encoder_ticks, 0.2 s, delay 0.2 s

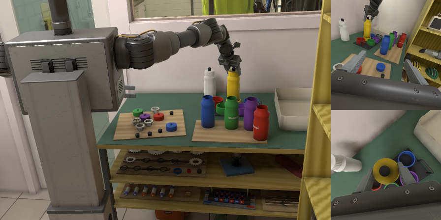R joints 93 47 -123 43 -43 4 -51, 692 -672 211, 45 -29 -85, -55 -84 0, 57. L joints 63 17 -109 113 15 -19 -122, 399 -156 233, 18 -97 -17, -98 -18 0, 96. Torso joints 927. Base. Camera -1134 -446 830, 91 8 -41, 6 -100 -7
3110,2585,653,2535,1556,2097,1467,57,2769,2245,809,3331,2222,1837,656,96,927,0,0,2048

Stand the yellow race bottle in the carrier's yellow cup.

3091,2581,656,2525,1571,2097,1469,48,2769,2245,809,3331,2222,1838,656,96,927,0,0,2048
